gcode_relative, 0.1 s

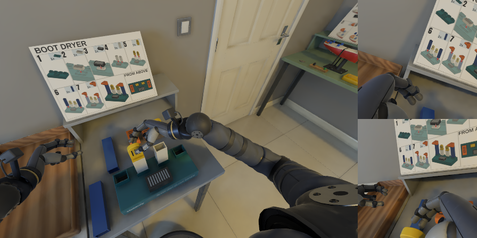R 433 18 225, -18 81 -56, 98 20 -2, 32, tips 15 22 125, 22 70 126, 5 69 125, -10 40 66, -22 39 60. L 516 231 190, 46 -68 -57, -83 -56 0, 45, tips 15 -17 124, 23 -77 126, 6 -77 125, -10 -40 66, -22 -39 60. Base. Camera 126 -26 640, 65 -23 -73, -33 -94 0

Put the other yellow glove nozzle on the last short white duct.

T1 G91 G1 X6.4 Y-9.5 Z9.7 A0.0 B0.0 C0.0 S34.7
T1 M100 (index) 1.4 1.3 -0.1
T2 G91 G1 X0.0 Y0.0 Z0.0 A0.0 B0.0 C0.0 S45.7
